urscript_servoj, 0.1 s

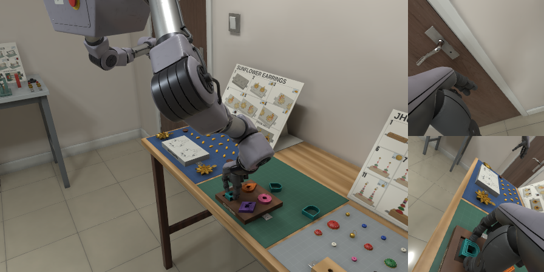R joints -45 41 106 77 -42 -80, 150 -362 31, 0 0 -100, 44 90 0, 12, tips 16 28 125, 22 66 126, 5 44 69, -11 41 62, -27 38 56. L joints 21 19 73 22 -58 -7, 592 425 158, 0 0 -100, -100 0 0, 96, tips 15 12 123, 26 -105 124, 5 -106 125, -16 -106 122, -40 -102 103. Torso joints 631. Base. Camera -482 -837 614, 66 61 -44, 67 -74 -3
servoj([-0.7772, 0.7238, 1.8586, 1.3481, -0.7380, -1.3953]) # right
rq_move(222) # right
set_thumb([0.016, 0.028, 0.125]) # right
set_index([0.022, 0.066, 0.126]) # right
set_middle([0.005, 0.044, 0.069]) # right
set_ring([-0.011, 0.041, 0.062]) # right
set_little([-0.027, 0.038, 0.056]) # right
servoj([0.3716, 0.3390, 1.2708, 0.3858, -1.0157, -0.1157]) # left
rq_move(0) # left
set_thumb([0.015, 0.012, 0.123]) # left
set_index([0.026, -0.105, 0.124]) # left
set_middle([0.005, -0.106, 0.125]) # left
set_ring([-0.016, -0.106, 0.122]) # left
set_little([-0.040, -0.102, 0.103]) # left
set_torso([0.631])
set_base([0.000, 0.000, 0.0000])

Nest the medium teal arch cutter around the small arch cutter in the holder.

servoj([-0.7770, 0.7232, 1.8587, 1.3473, -0.7388, -1.3942]) # right
rq_move(230) # right
set_thumb([0.016, 0.029, 0.124]) # right
set_index([0.022, 0.065, 0.126]) # right
set_middle([0.005, 0.043, 0.069]) # right
set_little([-0.027, 0.038, 0.055]) # right
